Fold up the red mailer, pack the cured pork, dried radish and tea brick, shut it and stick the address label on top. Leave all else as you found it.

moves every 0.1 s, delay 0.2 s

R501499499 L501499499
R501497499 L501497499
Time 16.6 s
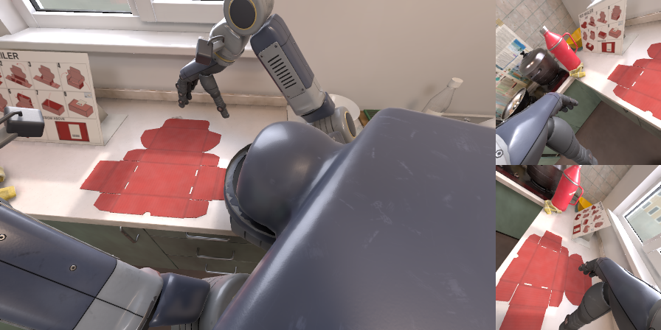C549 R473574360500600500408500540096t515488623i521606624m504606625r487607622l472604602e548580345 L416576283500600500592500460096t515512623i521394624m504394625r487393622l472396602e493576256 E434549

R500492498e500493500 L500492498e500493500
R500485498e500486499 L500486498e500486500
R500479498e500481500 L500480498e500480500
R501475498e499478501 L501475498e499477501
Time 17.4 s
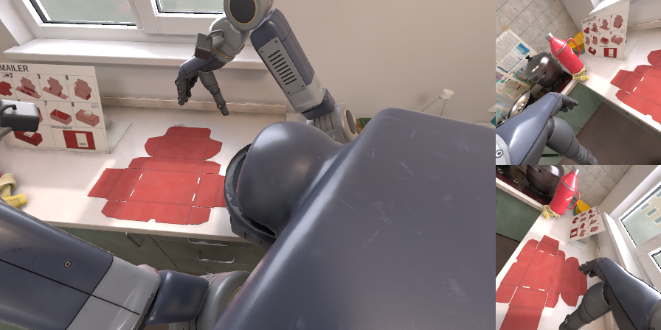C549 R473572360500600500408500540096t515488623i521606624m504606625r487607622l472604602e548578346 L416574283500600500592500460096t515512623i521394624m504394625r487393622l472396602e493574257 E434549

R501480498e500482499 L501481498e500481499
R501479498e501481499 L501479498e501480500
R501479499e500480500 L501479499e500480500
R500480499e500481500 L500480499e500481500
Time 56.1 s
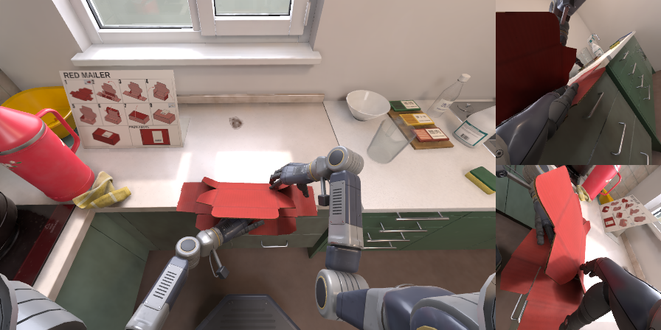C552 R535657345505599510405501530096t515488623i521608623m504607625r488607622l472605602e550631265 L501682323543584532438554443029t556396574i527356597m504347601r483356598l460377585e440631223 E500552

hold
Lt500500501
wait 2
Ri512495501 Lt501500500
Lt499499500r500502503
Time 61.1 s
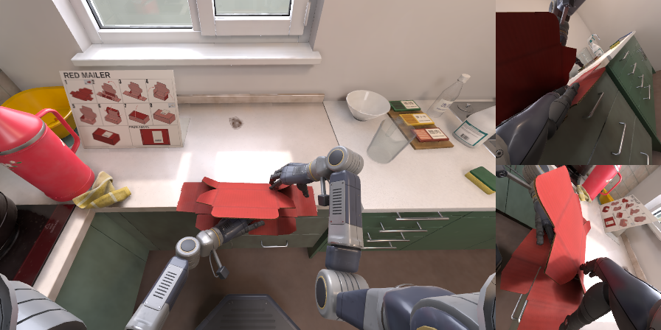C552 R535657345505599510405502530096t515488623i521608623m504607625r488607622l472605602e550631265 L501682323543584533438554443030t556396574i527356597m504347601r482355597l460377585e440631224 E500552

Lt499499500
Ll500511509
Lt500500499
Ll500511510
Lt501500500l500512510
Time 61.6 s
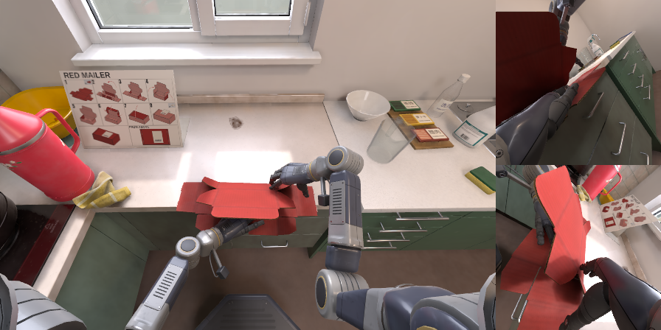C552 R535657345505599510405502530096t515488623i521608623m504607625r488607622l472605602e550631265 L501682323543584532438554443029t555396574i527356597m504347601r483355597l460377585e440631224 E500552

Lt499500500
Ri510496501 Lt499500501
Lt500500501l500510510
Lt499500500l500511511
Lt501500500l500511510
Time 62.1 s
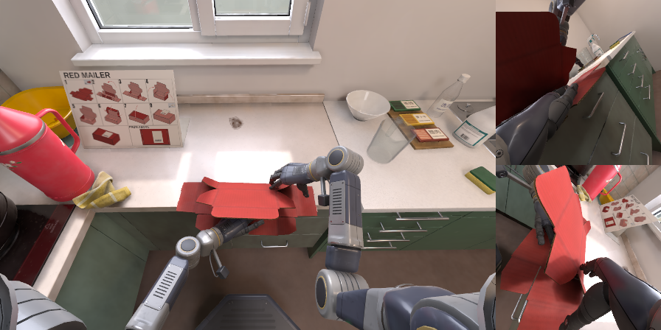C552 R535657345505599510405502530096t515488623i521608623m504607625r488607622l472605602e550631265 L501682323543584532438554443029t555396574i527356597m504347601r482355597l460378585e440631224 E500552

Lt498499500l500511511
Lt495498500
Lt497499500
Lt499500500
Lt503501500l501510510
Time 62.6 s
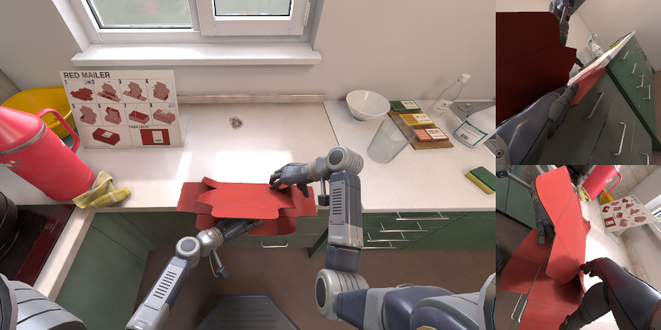C552 R535657345505599510405502530096t515488623i521608623m504607625r488607622l472605602e550631265 L501682323543584533438554443028t553395574i527356597m504347601r482355597l460377585e440631224 E500552

Lt504502500
Lt504501500l500510509
Ll500510509
hold
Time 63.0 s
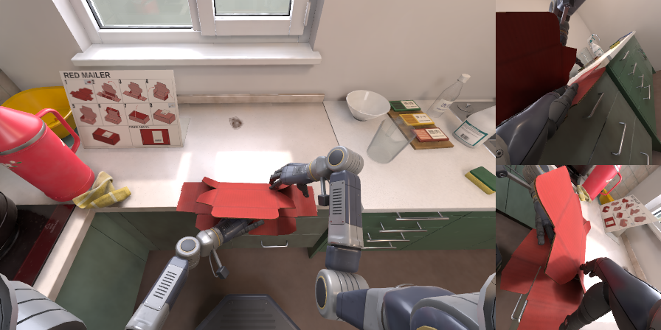C552 R535657345505599510405502530096t515488623i521608623m504607625r488607622l472605602e550631265 L501682323543584533438554443030t555396574i527356597m504347601r483355597l460377585e440631224 E500552

Ll500511510
Lr499501501
hold
Lt499500500
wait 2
Lt499500500
hold
Ri510497501
Ll499510510
Lt501500500
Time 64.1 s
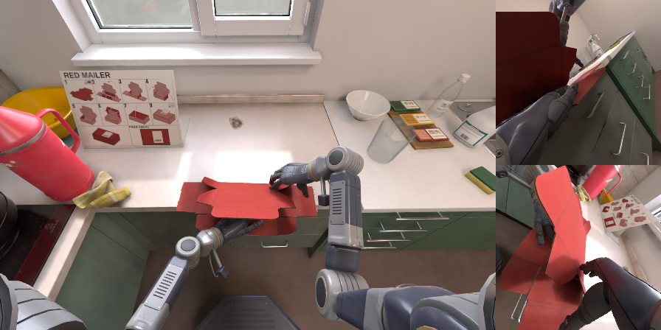C552 R535657345505599510405502530096t515488623i521608623m504607625r488607622l472605602e550631265 L501682323543584533438554443030t555396574i527356597m504347601r482355597l460377585e440631224 E500552

Lr500500501
Ll500510509
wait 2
Lt499500500l500510510
Ri510496501
hold
Lt499500500l500511510
hold
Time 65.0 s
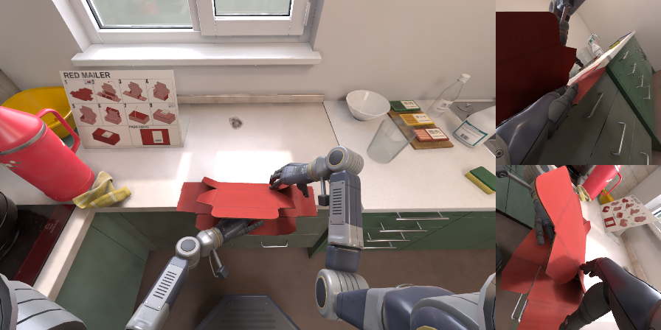C552 R535657345505599510405502530096t515488623i521608623m504607625r488607622l472605602e550631265 L501682323543584533438554443029t554396574i527356597m504347601r482355598l460377585e440631224 E500552

Lt501500500
Lt500499500
Lt501500500
Lr500501500
hold
Lr500500499
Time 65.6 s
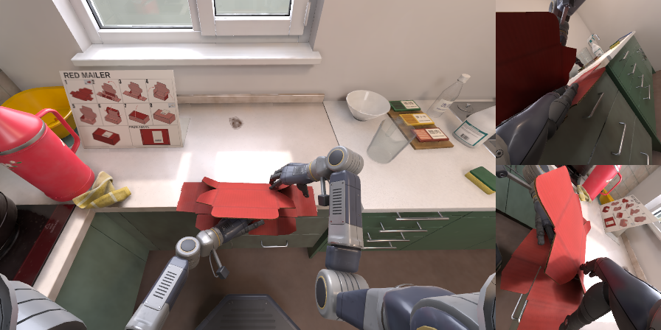C552 R535657345505599510405502530096t515488623i521608623m504607625r488607622l472605602e550631265 L501682323543584533438554443029t555396574i527356597m504347601r482355598l460377585e440631224 E500552

Lt499500500
Lr500499498
Lt498499500r500499498
Lt498499500r500499498
Lt497499500r500499497
Lt498500500r499499496l500510509
Lr499498495
Lt498500500l500510509
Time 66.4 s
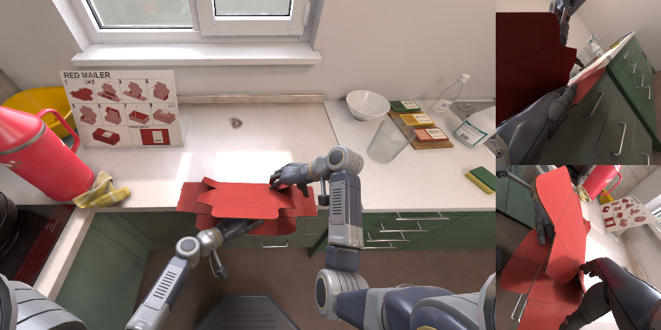C552 R535657345505599510405502530096t515488623i521608623m504607625r488607622l472605602e550631265 L501682323543584533438554443028t551395574i527356597m504347601r482355598l460378585e440631224 E500552

Lr500501501
Lr501502504
Lr501502504
Ll499511510
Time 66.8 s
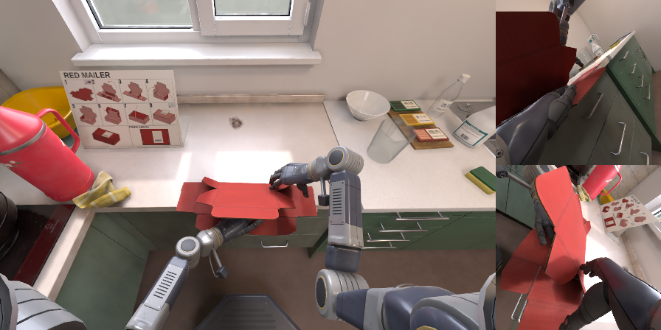C552 R535657345505599510405502530096t515488623i521608623m504607625r488607622l472605602e550631265 L501682323543584532438554443028t549395574i527356597m504347601r482355595l460377585e440631224 E500552

hold
Lr500500501
Ll499511511
hold
Lr500502502
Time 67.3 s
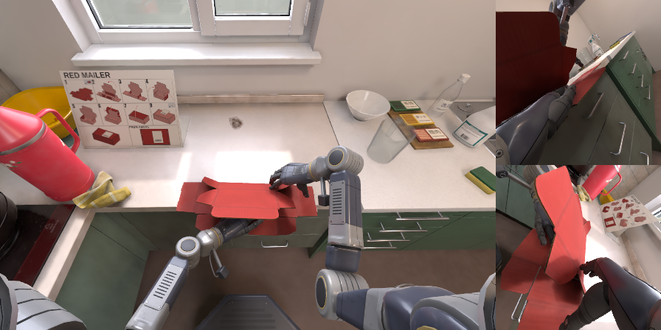C552 R535657345505599510405502530096t515488623i521608623m504607625r488607622l472605602e550631265 L501682323543584532438554443028t549395574i527356597m504347601r482354597l460377585e440631224 E500552

Ll500510510
Lr500501501
Lr500500499
Lr500499499l500509509
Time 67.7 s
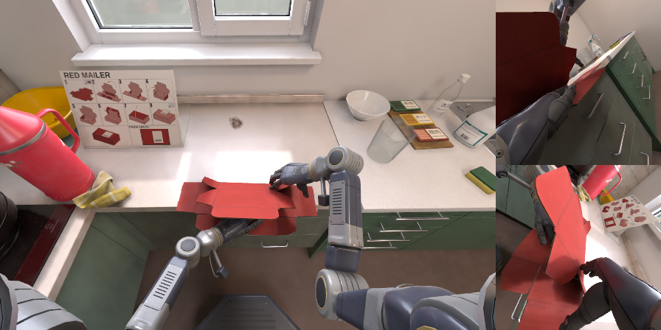C552 R535657345505599510405502530096t515488623i521608623m504607625r488607622l472605602e550631265 L501682323543584533438554443028t549395574i527356597m504347601r482355597l460377585e440631224 E500552

Lr500500499
Lr500501500
Lr500501501
Ll500509509
hold
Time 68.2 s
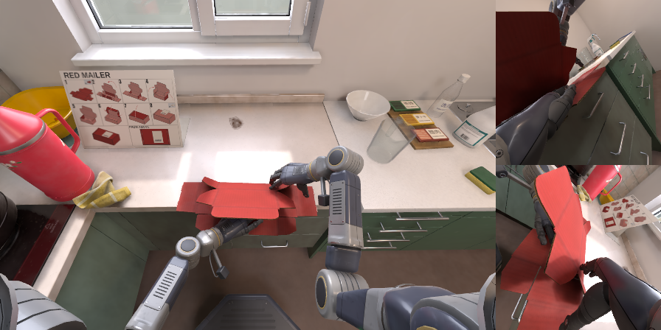C552 R535657345505599510405502530096t515488623i521608623m504607625r488607622l472605602e550631265 L501682323543584532438554443028t549395574i527356597m504347601r482355596l460377585e440631224 E500552

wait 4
Ll500509508
Lr500501501
Ll500510509
Ll500511510
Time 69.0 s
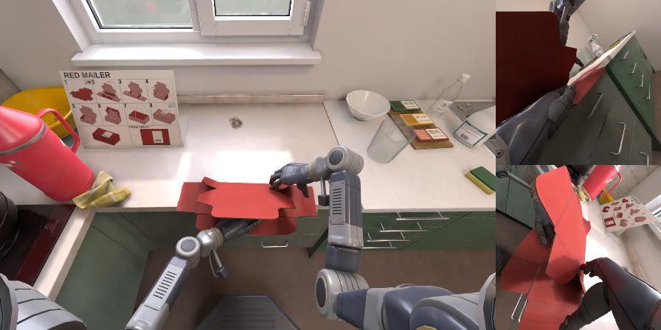C552 R535657345505599510405502530096t515488623i521608623m504607625r488607622l472605602e550631265 L501683323543584532438554443028t549395574i527356597m504347601r482355597l460377584e440631224 E500552

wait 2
Lr500501502l499511510
hold
Ll499512510
Lr500503503
Ri510497501 Ll500511510
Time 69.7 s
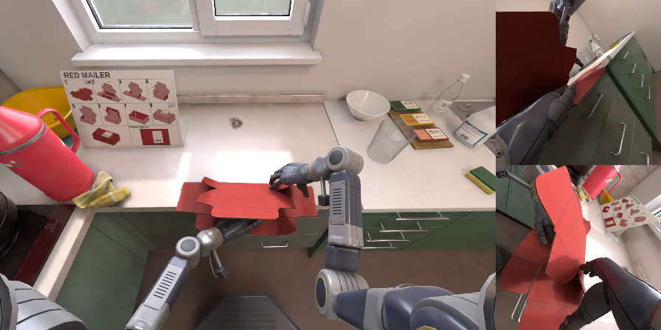C552 R535657345505599510405502530096t515488623i521608623m504607625r488607622l472605602e550631265 L501682323543584533438554443028t549395574i527356597m504347601r482355598l460377585e440631224 E500552

Ll500510510
Lr501500500
Ll500511510
hold
Lr500501500
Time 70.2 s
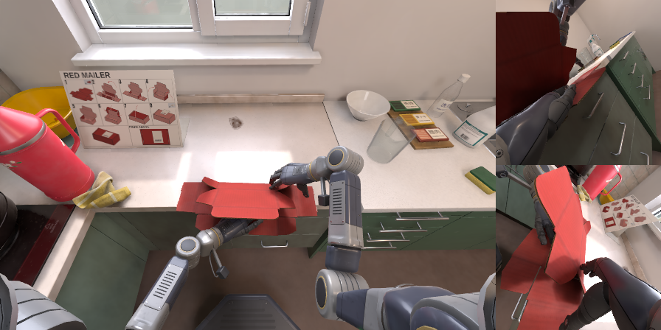C552 R535657345505599510405502530096t515488623i521608623m504607625r488607622l472605602e550631265 L501682323543584533438554443028t549395574i527356597m504347601r483355597l460378585e440631224 E500552

hold
Ll500511511
Lr500502502
Ll501511510
Ll501511510
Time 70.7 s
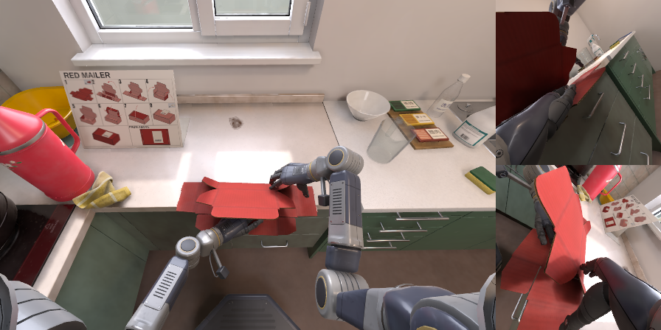C552 R535657345505599510405502530096t515488623i521608623m504607625r488607622l472605602e550631265 L501682323543584533438554443028t549395574i527356597m504347601r483356597l460377586e440631224 E500552

hold
Ri510496501
hold
Lr500501502
hold
Lr499501502
Lr499500500
Ll500510509
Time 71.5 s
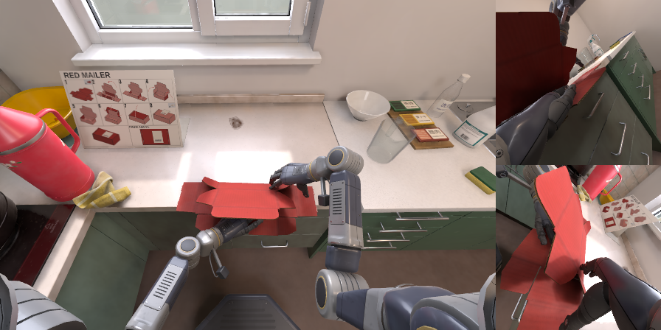C552 R535657345505599510405502530096t515488623i521608623m504607625r488607622l472605602e550631265 L501682323543584533438554443028t549395574i527356597m504347601r482355597l460377585e440631224 E500552

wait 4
Ll500510510
hold
hold
Lt501500500
Lt500499500
hold
hold
Lt500501500r500501501
